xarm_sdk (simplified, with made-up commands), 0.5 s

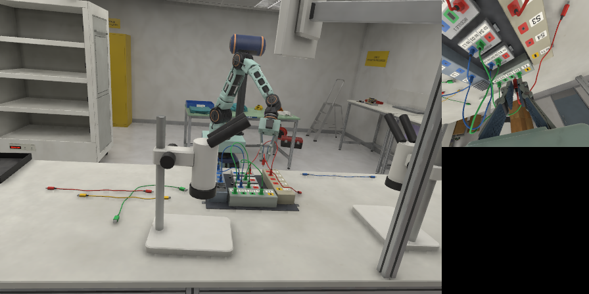R 577 162 184, 56 -19 -80, 29 96 -1, 12. Base. Camera 1759 -162 606, -95 10 -31, 8 99 8
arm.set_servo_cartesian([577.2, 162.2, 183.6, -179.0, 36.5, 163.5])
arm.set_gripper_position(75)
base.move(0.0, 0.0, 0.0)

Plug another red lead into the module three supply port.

arm.set_servo_cartesian([574.5, 139.3, 99.2, -178.8, 36.8, 178.0])
arm.set_gripper_position(2)
base.move(0.0, -0.1, 0.0)
